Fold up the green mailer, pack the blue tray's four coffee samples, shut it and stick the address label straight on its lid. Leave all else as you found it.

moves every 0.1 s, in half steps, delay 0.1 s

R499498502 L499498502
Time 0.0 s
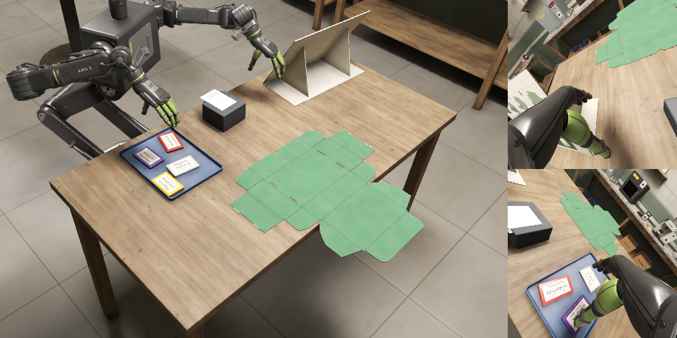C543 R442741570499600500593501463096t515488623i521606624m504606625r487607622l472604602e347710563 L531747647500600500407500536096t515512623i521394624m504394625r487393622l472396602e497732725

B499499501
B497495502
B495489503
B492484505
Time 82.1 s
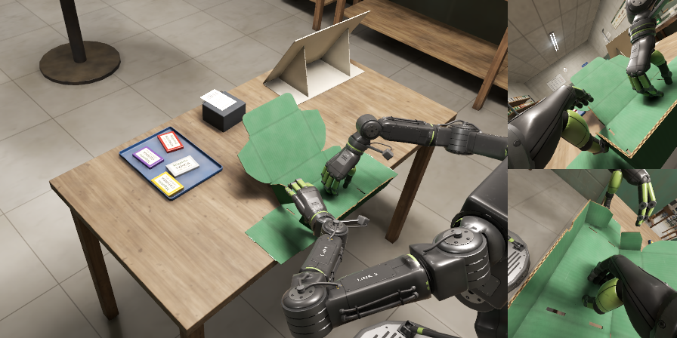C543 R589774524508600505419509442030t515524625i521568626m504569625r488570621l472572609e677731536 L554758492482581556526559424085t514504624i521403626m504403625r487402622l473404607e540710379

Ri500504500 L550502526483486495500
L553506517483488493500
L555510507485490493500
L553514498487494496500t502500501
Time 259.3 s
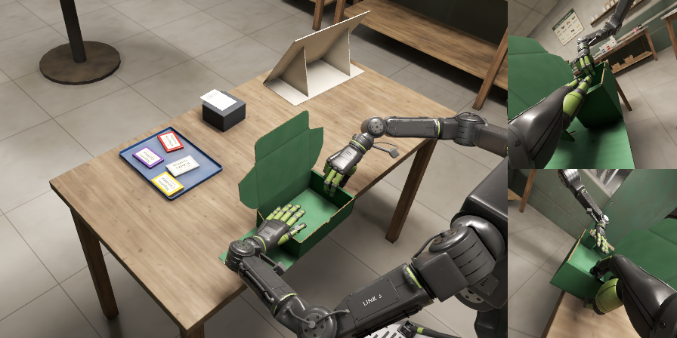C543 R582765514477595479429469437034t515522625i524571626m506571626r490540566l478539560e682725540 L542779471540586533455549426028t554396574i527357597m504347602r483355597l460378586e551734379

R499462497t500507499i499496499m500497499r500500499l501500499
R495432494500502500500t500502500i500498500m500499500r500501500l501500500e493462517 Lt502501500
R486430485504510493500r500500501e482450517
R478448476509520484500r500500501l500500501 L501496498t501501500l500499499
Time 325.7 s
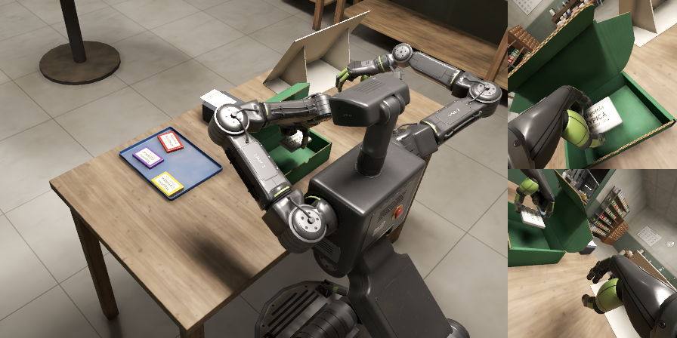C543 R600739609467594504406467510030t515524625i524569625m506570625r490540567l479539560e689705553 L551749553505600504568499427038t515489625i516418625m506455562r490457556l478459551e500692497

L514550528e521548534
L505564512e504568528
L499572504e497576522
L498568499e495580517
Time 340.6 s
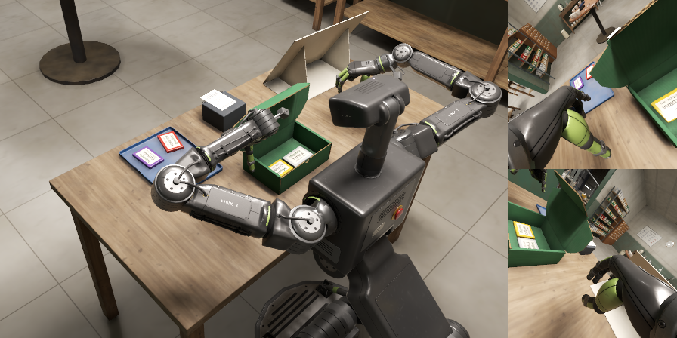C543 R600739609467594504406466510030t515524625i524569625m506570625r490540567l479539560e689705553 L503740520500600500571500429071t515512623i516396624m506457574r490460566l478461559e468699445

L411510543e492526491
L408510547e491532501
L407512548502498501500e493528508
L407512550e496518511
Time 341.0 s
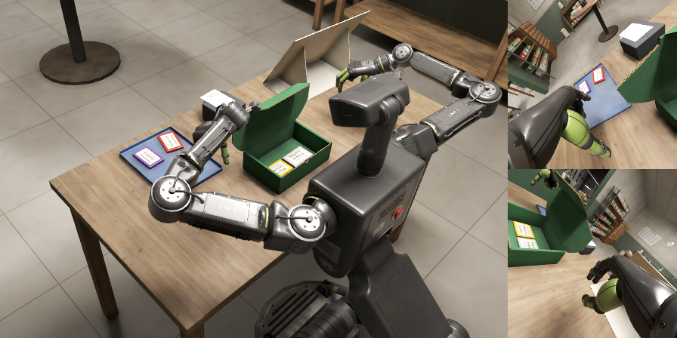C543 R600739609467594504406466510030t515524625i524569625m506570625r490540567l479539560e689705553 L483742529500600499571499430071t515512623i516396624m506457574r490460566l479461559e466705443

L409512551
L409512551502498501500
L409514551
L409512551
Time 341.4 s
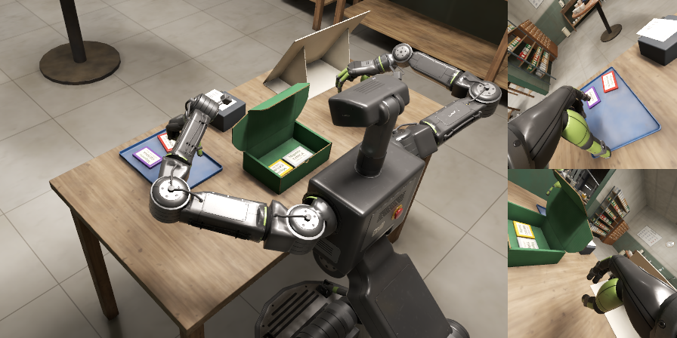C543 R600739609467594504406467510030t515524625i524569625m506570625r490540567l479539560e689705553 L466744539500600499572499430071t515512623i516396624m506457574r490460566l479461559e465709448

L409512551e507508544
L409512551502498501500e511506552
L411514550e514510561
L420522546e517518558
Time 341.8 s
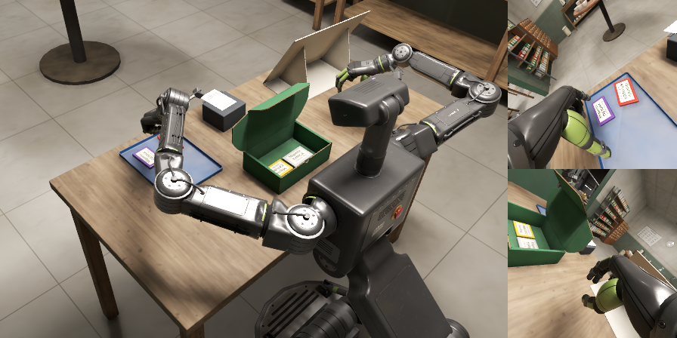C543 R600739609467594504406467510030t515524625i524569625m506570625r490540567l479539560e689705553 L443748551501600499572499431071t515512623i516396624m506457574r490460566l479461559e467711458

L438536537504498501500e515522553
L463560524e508530528
L484574510
L497550503
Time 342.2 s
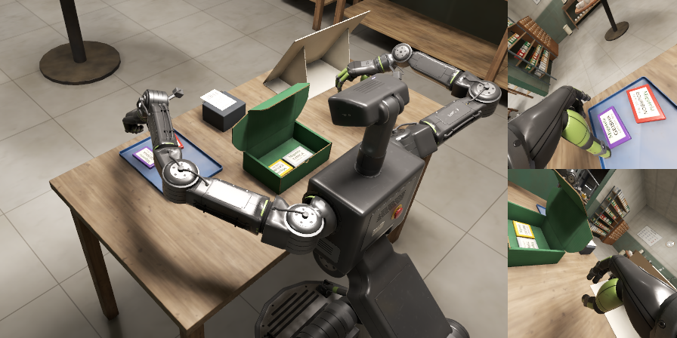C543 R600739609467594504406467510030t515524625i524569625m506570625r490540567l479539560e689705553 L429757558501600499573499432071t515512623i516396624m506457574r490460566l479461559e470716468

hold
hold
hold
L501498498
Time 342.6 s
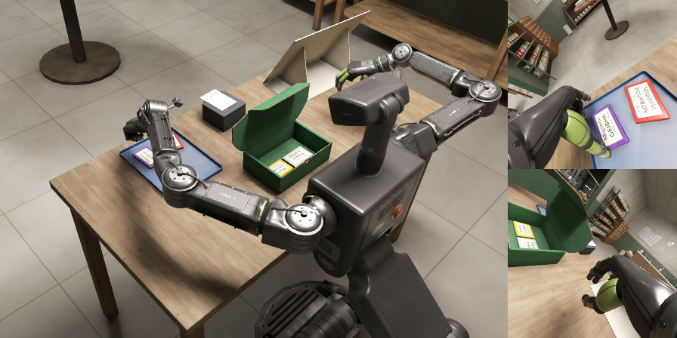C543 R600739609467594504406467510030t515524625i524569625m506570625r490540567l479539560e689705553 L429763559500600500573500432071t515512623i516396624m506457574r490460566l479461559e470719468

hold
hold
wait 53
L504522493500502500500i500499499
L507544490
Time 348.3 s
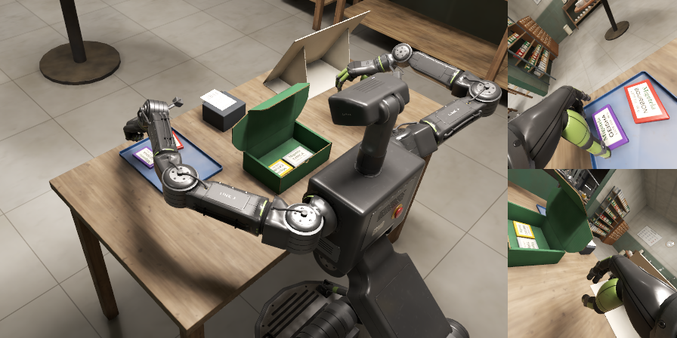C543 R600739609467594504406467510030t515524625i524569625m506570625r490540567l479539560e689705553 L429764559500600500573500432071t515512623i516396624m506457574r490460566l479461559e470719468

L505550491
L504540495
L504534495
L501526496
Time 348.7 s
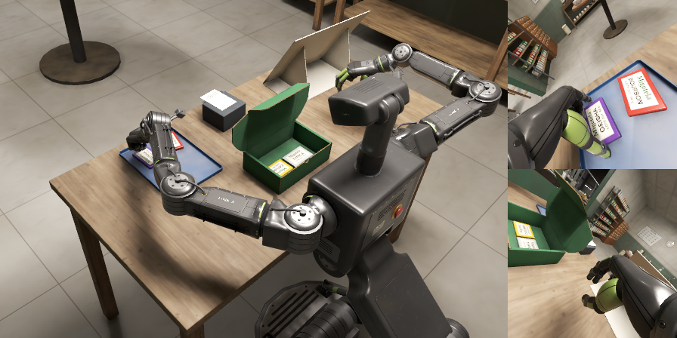C543 R600739609467594504406467510030t515524625i524569625m506570625r490540567l479539560e689705553 L430774558500600500572500431069t515512623i516399625m506457574r490460566l479461559e469724466

L501514498
hold
Li500495498
Lt500499500
Li500494498
Li500494498
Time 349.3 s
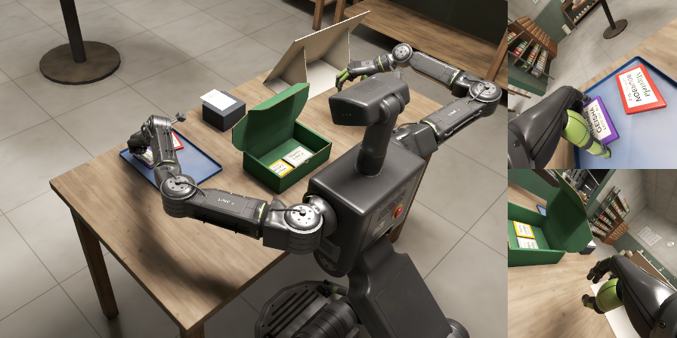C543 R600739609467594504406467510030t515524625i524569625m506570625r490540567l479539560e689705553 L430776558500600500572500431070t515512623i515398625m506457574r490460566l479461559e469726466

Li500494498
L499500497
Lt500489502i500509502
Li500513503
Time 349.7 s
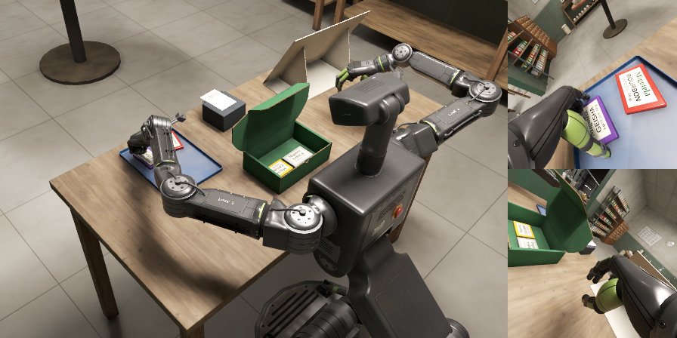C543 R600739609467594504406467510030t515524625i524569625m506570625r490540567l479539560e689705553 L430777558500600500572500431072t515512623i515392623m506457574r490460566l479461559e469726466

Li500514502
L499500497500502500500t500496501i500505501
Lt500490502i500509502m500500499r500500499l500500499
Lt500484502i500514503m500500497r500500497l500500497
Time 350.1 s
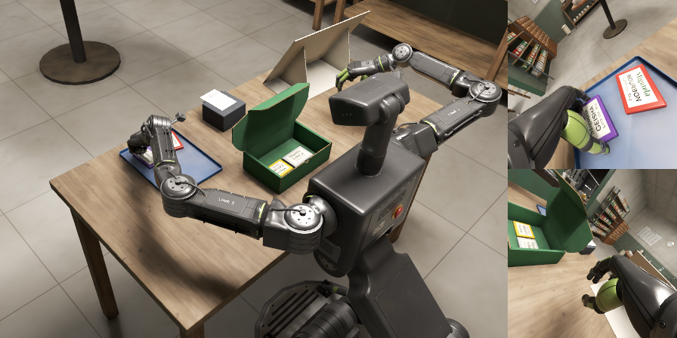C543 R600739609467594504406467510030t515524625i524569625m506570625r490540567l479539560e689705553 L430776558500600500572500431064t515507624i515400624m506457574r490460566l479461559e469726466

Lt500481502i501517503l501500497
Lm500500497r500500497
Li501518503m500500497r500500497l501499498
Lm500500497l500500498
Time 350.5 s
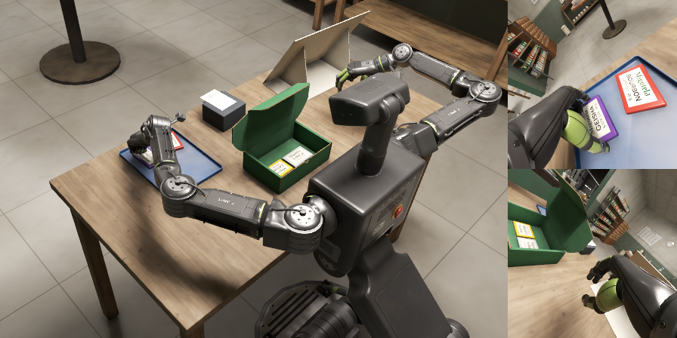C543 R600739609467594504406467510030t515524625i524569625m506570625r490540567l479539560e689705553 L430776558500600500572500430062t515505624i515400625m506457572r490460563l479460557e469726466

Lm500500497r500500497l500500498
Lm500500497r500500497l500500498
L501484498
Re501500498 L501442498t499482502m500500497r500499498l500499498e500468500
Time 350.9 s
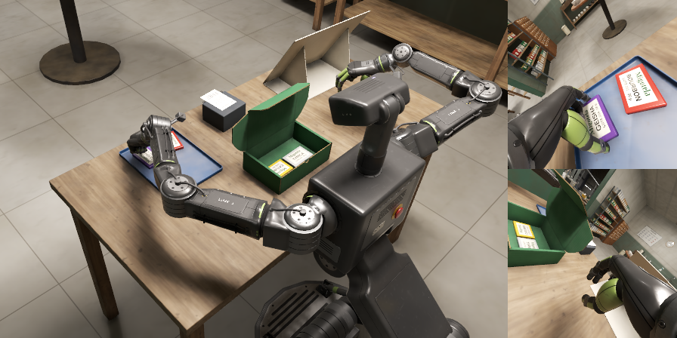C543 R600739609467594504406467510030t515524625i524569625m506570625r490540567l479539560e689705553 L430776558500600500572500430062t516506624i515400625m506457567r491460559l479460554e469726466

L501402498e501450503
L504390493e503450499
L519400487t501482502m500499498r499499499l500499499e500454492
L539426475
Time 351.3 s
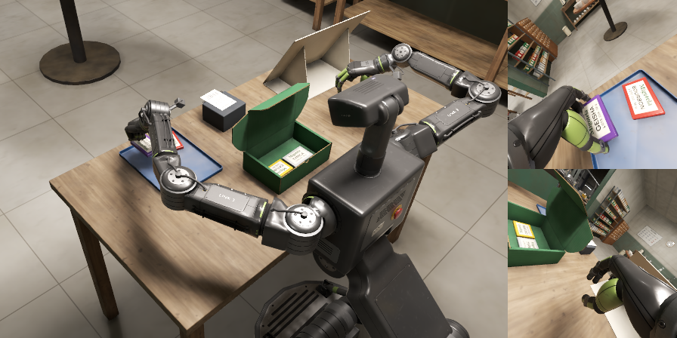C543 R600739609467594504406467510030t515524625i524569625m506570625r490540567l479539560e689705553 L431760557500600500572500431062t514506624i515400625m506457565r491459557l479459552e469718466

L563452461
L582470452i500517502m500499499r500499499
L592480447
L597484445498502499500e493482450
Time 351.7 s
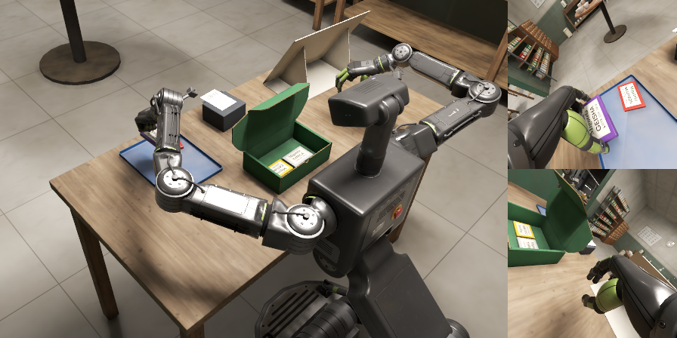C543 R600739609467594504406467510030t515524625i524569625m506570625r490540567l479539560e689705553 L443748551500600501572501431063t515506624i515401625m506455563r490458557l478458551e467712457

L597484445
L597484445
L595486446
L595484444
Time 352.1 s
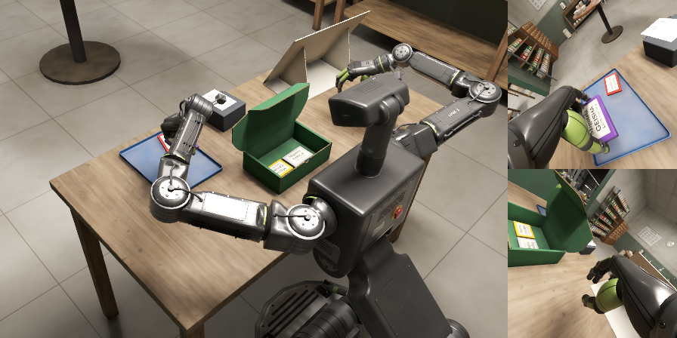C543 R600739609467594504406467510030t515524625i524569625m506570625r490540567l479539560e689705553 L464745539499600500571501430063t515506624i515401625m506455562r490458556l478458551e465709447

L596484446e503480484
L597486445498502499500e505474491
L594486448e506476502
L593488452e508472509
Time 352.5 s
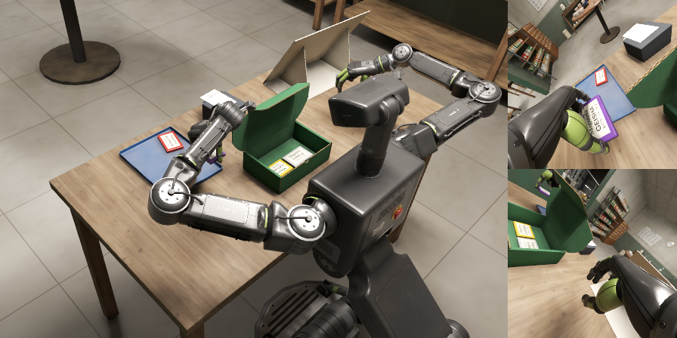C543 R600739609467594504406467510030t515524625i524569625m506570625r490540567l479539560e689705553 L485742528499600500571501430063t515506624i515401625m506455562r490458556l478458551e466705443

L591492457e509472519
L586496466
L586504481
L594516496
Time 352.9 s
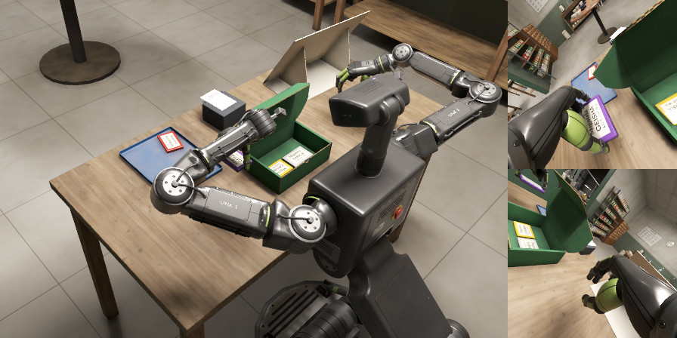C543 R600739609467594504406467510030t515524625i524569625m506570625r490540567l479539560e689705553 L505740519499600500571501430063t515506624i515401625m506455562r490458556l478458551e468699447

L598526514
L596534536500502500500e554460609
L587534557e561462605
L573526567e564482598
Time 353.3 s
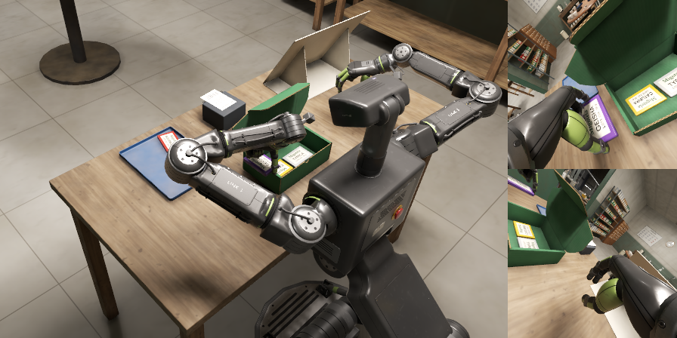C543 R600739609467594504406467510030t515524625i524569625m506570625r490540567l479539560e689705553 L526745522500600500571500429063t515506624i515401625m506455562r490458556l478458551e476692467

L565518573501502498500e560498588
L558510577e558504577
L553504584e559506571
L552500590501500498500e563510566
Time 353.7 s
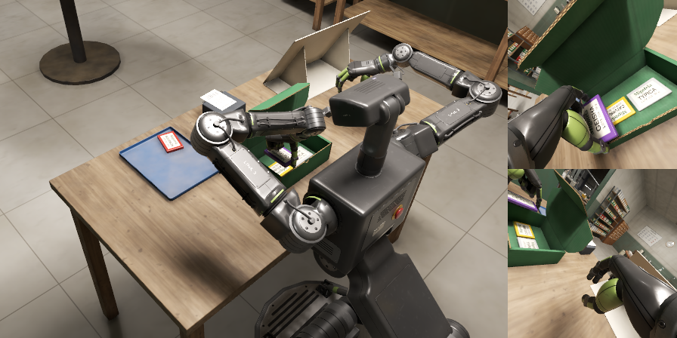C543 R600739609467594504406467510030t515524625i524569625m506570625r490540567l479539560e689705553 L541750538500600500570500428063t515506624i515401625m506455562r490458556l478458551e489690487

L551500591e567510561
L548506586501502498500e567514554
L540516573e555524546
L524536550e534538538
